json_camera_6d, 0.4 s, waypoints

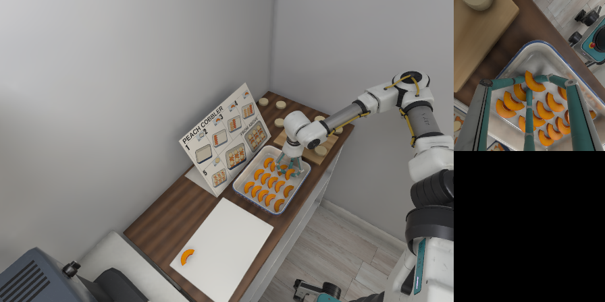R 270 87 1165, 8 62 78, -40 74 -54, 25, tips 0 -18 199, 18 11 199, -17 9 199. Base. Camera 989, -7 -63 -77
{"arm": {"position": [0.270, 0.087, 1.165], "rotation": [0.912, 0.270, -0.310, -0.403, 0.738, -0.542], "gripper": 0.025, "thumb": [0.000, -0.018, 0.199], "index": [0.018, 0.011, 0.199], "middle": [-0.017, 0.009, 0.199]}, "base": [0.000, 0.000, 0.000]}

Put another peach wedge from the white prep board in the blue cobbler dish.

{"arm": {"position": [0.270, 0.088, 1.165], "rotation": [0.912, 0.270, -0.310, -0.403, 0.738, -0.542], "gripper": 0.031, "thumb": [0.000, -0.020, 0.199], "index": [0.021, 0.012, 0.199], "middle": [-0.018, 0.010, 0.199]}, "base": [0.000, 0.000, 0.000]}
